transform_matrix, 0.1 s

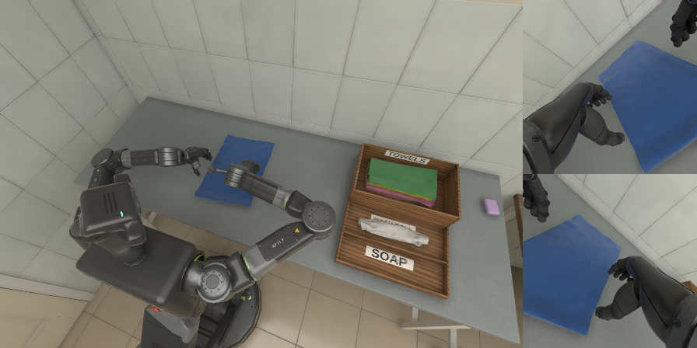R 459 -112 112, 2 4 -100, 100 8 2, 74, tips 15 2 124, 21 91 126, 4 91 125, -13 91 122, -27 90 109. L 460 96 111, 1 -3 -100, -100 9 -1, 74, tips 15 -3 124, 21 -91 125, 4 -91 125, -13 -92 122, -27 -90 109. Base. Camera -16 -426 1010, 48 24 -84, 34 -94 -7
right matrix: -0.082 0.997 0.015 0.459 0.996 0.081 0.039 -0.112 0.038 0.018 -0.999 0.112; gripper: 0.074; thumb: 0.015 0.002 0.124; index: 0.021 0.091 0.126; middle: 0.004 0.091 0.125; ring: -0.013 0.091 0.122; little: -0.027 0.090 0.109
left matrix: -0.090 -0.996 0.011 0.460 -0.995 0.089 -0.032 0.096 0.031 -0.013 -0.999 0.111; gripper: 0.074; thumb: 0.015 -0.003 0.124; index: 0.021 -0.091 0.125; middle: 0.004 -0.091 0.125; ring: -0.013 -0.092 0.122; little: -0.027 -0.090 0.109
base: 0.000 0.000 0.000

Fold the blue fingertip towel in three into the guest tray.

right matrix: -0.082 0.997 0.015 0.463 0.996 0.081 0.039 -0.112 0.037 0.019 -0.999 0.101; gripper: 0.073; thumb: 0.015 0.003 0.124; index: 0.021 0.091 0.125; middle: 0.004 0.090 0.125; ring: -0.013 0.092 0.122; little: -0.028 0.092 0.108
left matrix: -0.090 -0.996 0.011 0.463 -0.995 0.090 -0.032 0.096 0.031 -0.014 -0.999 0.100; gripper: 0.073; thumb: 0.015 -0.002 0.124; index: 0.021 -0.090 0.125; little: -0.028 -0.093 0.108
